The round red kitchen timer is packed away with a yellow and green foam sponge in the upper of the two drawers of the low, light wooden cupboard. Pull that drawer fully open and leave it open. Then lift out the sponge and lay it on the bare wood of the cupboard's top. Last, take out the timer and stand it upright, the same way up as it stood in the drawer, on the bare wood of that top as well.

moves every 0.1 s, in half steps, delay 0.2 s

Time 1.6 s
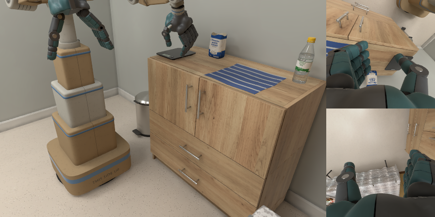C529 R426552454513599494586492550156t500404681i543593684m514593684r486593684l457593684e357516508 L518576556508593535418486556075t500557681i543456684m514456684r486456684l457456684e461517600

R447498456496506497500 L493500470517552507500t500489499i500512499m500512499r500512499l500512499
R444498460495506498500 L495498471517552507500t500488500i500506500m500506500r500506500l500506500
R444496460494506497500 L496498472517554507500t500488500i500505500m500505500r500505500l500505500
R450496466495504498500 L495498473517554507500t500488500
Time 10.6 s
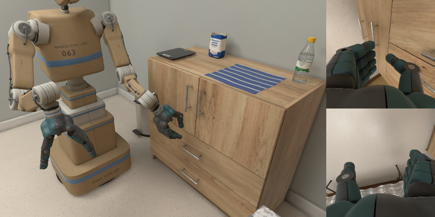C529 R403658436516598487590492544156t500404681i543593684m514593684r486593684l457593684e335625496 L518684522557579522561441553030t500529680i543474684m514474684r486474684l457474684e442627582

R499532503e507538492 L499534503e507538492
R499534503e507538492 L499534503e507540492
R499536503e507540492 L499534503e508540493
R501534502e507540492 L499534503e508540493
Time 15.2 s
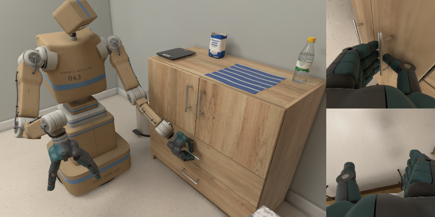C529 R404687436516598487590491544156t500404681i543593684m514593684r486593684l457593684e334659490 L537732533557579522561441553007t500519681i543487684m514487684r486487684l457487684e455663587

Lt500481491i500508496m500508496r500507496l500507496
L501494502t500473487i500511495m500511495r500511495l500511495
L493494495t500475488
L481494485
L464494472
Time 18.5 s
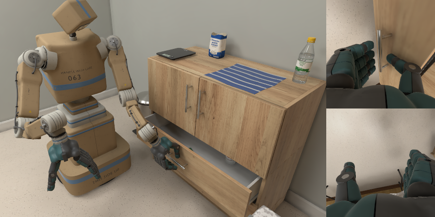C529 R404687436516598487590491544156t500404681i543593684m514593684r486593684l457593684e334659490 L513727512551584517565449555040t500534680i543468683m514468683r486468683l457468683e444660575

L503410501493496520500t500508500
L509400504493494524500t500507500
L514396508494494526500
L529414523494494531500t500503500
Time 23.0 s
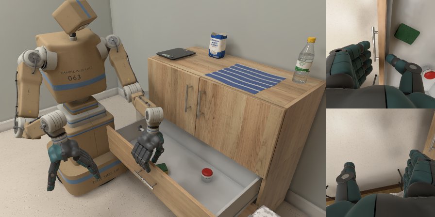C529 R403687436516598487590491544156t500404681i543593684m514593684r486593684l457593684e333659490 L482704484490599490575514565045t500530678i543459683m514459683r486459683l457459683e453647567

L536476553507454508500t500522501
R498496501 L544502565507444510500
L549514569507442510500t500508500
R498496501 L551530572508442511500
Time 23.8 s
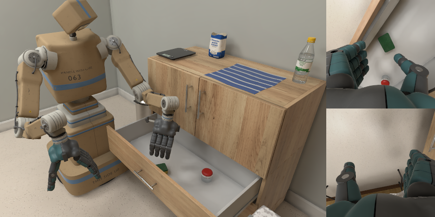C529 R404687436516598487590491544156t500404681i543593684m514593684r486593684l457593684e334659490 L498706508485598490508511599082t500555680i543448683m514448683r486448683l457448683e465655585

L490560515506456503500
L490548510505468502500
L492534507503480501500
L495516503500490500500
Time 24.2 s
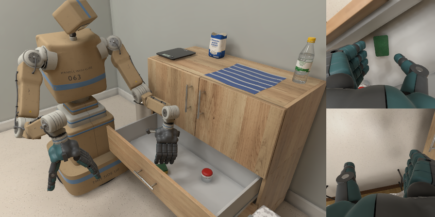C529 R404687436516598487590492544156t500404681i543593684m514593684r486593684l457593684e334659490 L498720512484598491477505597082t500555680i543448683m514448683r486448683l457448683e463659588

hold
hold
hold
hold
L498494501
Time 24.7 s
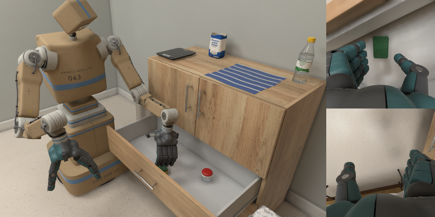C529 R404687436516598487590492544156t500404681i543593684m514593684r486593684l457593684e334659490 L497723512485598490470505595082t500555680i543447683m514447683r486447683l457447683e461660588

L499492503
L499492503
hold
hold
L498512501
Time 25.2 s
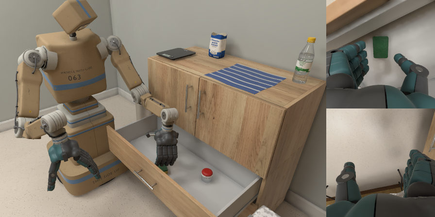C529 R404687436516598487590492544156t500404681i543593684m514593684r486593684l457593684e334659490 L497723512485598490470505595082t500555680i543447683m514447683r486447683l457447683e461660588

L496528500
L494540501
L494540501
L495536503
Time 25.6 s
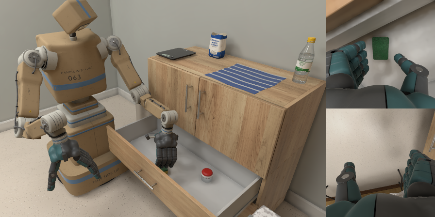C529 R404687436516598487590492544156t500404681i543593684m514593684r486593684l457593684e334659490 L496727512485598490470505595082t500555680i543447683m514447683r486447683l457447683e461660588

L496528502
L496526500
L496524500
L496522502
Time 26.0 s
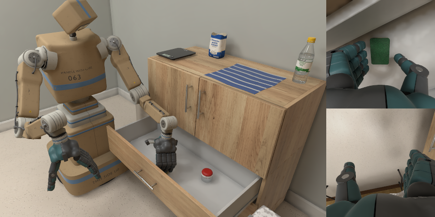C529 R404687436516598487590491544156t500404681i543593684m514593684r486593684l457593684e334659490 L496736511485598491470504595082t500555680i543447683m514447683r486447683l457447683e460660587

L496518502
L496510502
L499500503
hold
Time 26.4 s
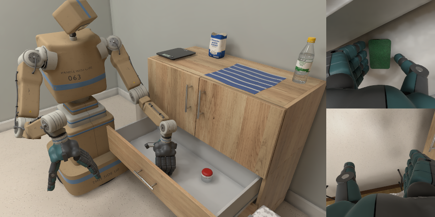C529 R404687436516598487590492544156t500404681i543593684m514593684r486593684l457593684e334659490 L495741511484598491470504595082t500555680i543447683m514447683r486447683l457447683e459660585

Lt500497500i500503500m500503500r500503500l500503500
Lt500491500i500509500m500509500r500509500l500509500
Lt500488500i500512500m500512500r500512500l500512500
Lt500488500i500512500m500512500r500512500l500512500
Lt500488500i500512500m500512500r500512500l500512500
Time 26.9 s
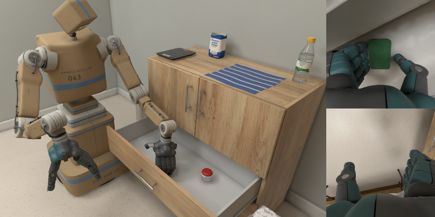C529 R404687436516598487590492544156t500404681i543593684m514593684r486593684l457593684e334659490 L495742511485598490470505595073t500552680i543453683m514453683r486453683l457453683e459660585

Lt500499500i500500501m500500501r500500501l500500501
Lt500495499i500501500m500501500r500501500l500501500
Lt500492498i500503499m500503499r500503499l500503499
L499494503t500491499
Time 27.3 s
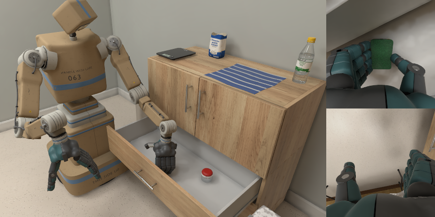C529 R404687436516598487590492544156t500404681i543593684m514593684r486593684l457593684e334659490 L495741511485598490470505595057t500544680i543461684m514461684r486461684l457461684e459660585

L499484503
L498472501
L498464501t500494499i500503500m500503500r500503500l500503500
L499458503
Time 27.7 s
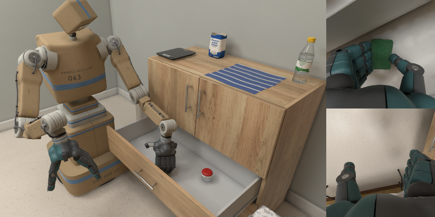C529 R404687436516598487590492544156t500404681i543593684m514593684r486593684l457593684e334659490 L495740511485598490470505595050t500539680i543463683m514463683r486463683l457463683e459660586

L499446503i500503500m500503500r500503500l500503500
L498438501i500503500m500503500r500503500l500503500
L498442501t500495500i500503500m500503500r500503500l500503500
L498456501
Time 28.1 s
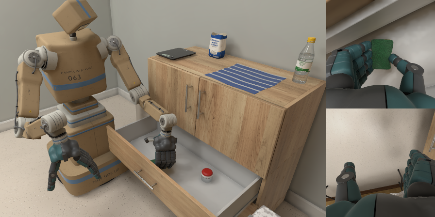C529 R404687436516598487590491544156t500404681i543593684m514593684r486593684l457593684e334659490 L495730511485598490470505595048t500538679i543465683m514465683r486465683l457465683e459661588

L500476500t500494500i500503500m500503500r500503500l500503500
Lt500494499i500503499m500503499r500503499l500503499
L499496503i500504499m500504499r500504499l500504499
Lt500494499
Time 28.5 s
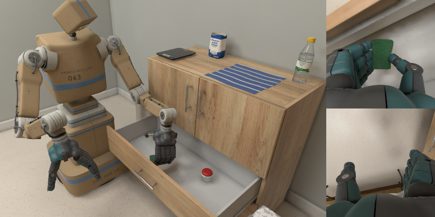C529 R404687436516598487590492544156t500404681i543593684m514593684r486593684l457593684e334659490 L495722511485598490470505595045t500537680i543466683m514466683r486466683l457466683e460661588

hold
hold
R499492503 L499492503t500495499
R499484503e508488502 L500484500t500496499i500502500l500502500e503478489
R500474500497500499500e509478504 L500476500m500502500r500502500e503464489
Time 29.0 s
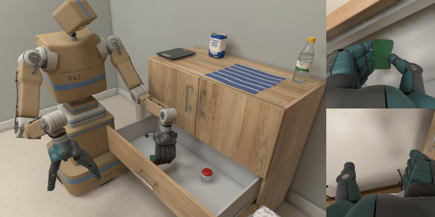C529 R404687436516598487590492544156t500404681i543593684m514593684r486593684l457593684e334659490 L495722511485598490470505595043t500536680i543467683m514467683r486467683l457467683e460661588

R500468500e510470506 L500468500t500497499e501456490
R499464503e510464506 L499466503t500497500e500452491
R499458503e510456506 L499458503e500444491
R499452503e510452506 L499452503t500498500e500440491
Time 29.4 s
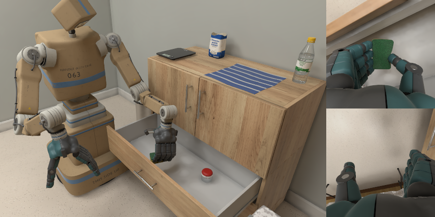C529 R404681436516598486590492544156t500404681i543593684m514593684r486593684l457593684e334655490 L495717511485598490470505595043t500536680i543467683m514467683r486467683l457467683e460656588

R499446503e511448503 L498446501e501440490
R501446502e512450500 L498448501i500501500m500501500r500501500l500501500e501440490
R501452502e511452503 L498454501e501442490
R501458502e510456506 L499458503e500444491
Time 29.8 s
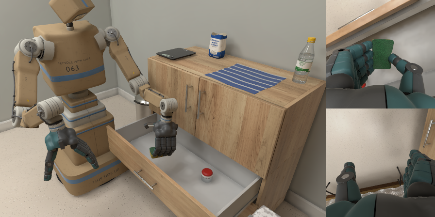C529 R404671436516598486590492544156t500404681i543593684m514593684r486593684l457593684e334645491 L496706511485598490470505595044t500537680i543467683m514467683r486467683l457467683e460645588

R498458501e509456504 L499458503e500444491
R498460501e507456505 L499460503e500444491
R499458503e509456504 L499458503e501442490
R499458503e509456504 L499458503e501442490
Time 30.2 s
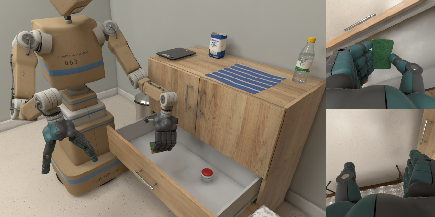C529 R404662436516598486589492544156t500404681i543593684m514593684r486593684l457593684e335635492 L496698511485598490470505595045t500537680i543467684m514467684r486467684l457467684e459634587

R499460503e509456504 L499458503e501442490
R499462503e509456504 L497460504e501442490
R499460503e509456504 L499460503e501442490
R499458503e509456504 L499460503e501442490
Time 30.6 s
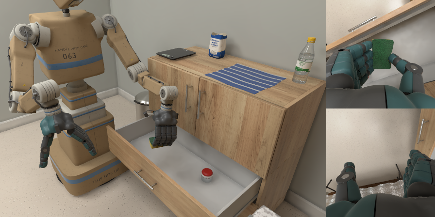C529 R404654436516598486590492544156t500404681i543593684m514593684r486593684l457593684e335626493 L496689511485598490470505595045t500537680i543467684m514467684r486467684l457467684e459624587

R499458503e509456504 L497458504e501442490
R499458503e509454504 L497458504e501440490
R499460503e509454504 L498460505e500440488
R499460503e509454504 L497458504e502440487
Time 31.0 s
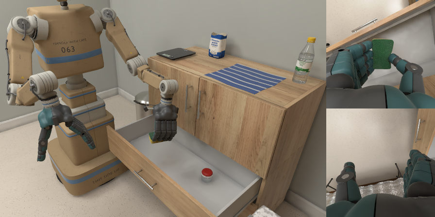C529 R404645436516598486589492544156t500404681i543593684m514593684r486593684l457593684e336617494 L495681511485598490470505595045t500537680i543467684m514467684r486467684l457467684e458613587

R499458503e510454501 L497458504e502438487
R501454502e510452501 L499454503e502438487
R501456502e510452501 L497456504e502440487
R499458503e510452501 L497458504e502438487
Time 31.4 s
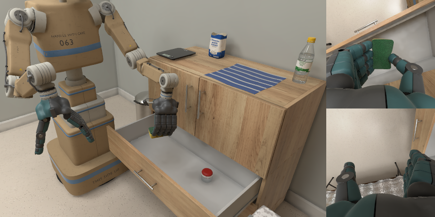C529 R404637436516598486590492544156t500404681i543593684m514593684r486593684l457593684e336608496 L495672511485598490470505595045t500537680i543467684m514467684r486467684l457467684e458603586

R499456503e510452501 L497456504e502438487
R499458503e510452501 L497456504t500498500e502438487
R499458503e510452501 L497458506e502438487
R499456503e509452500 L497456506e502436487
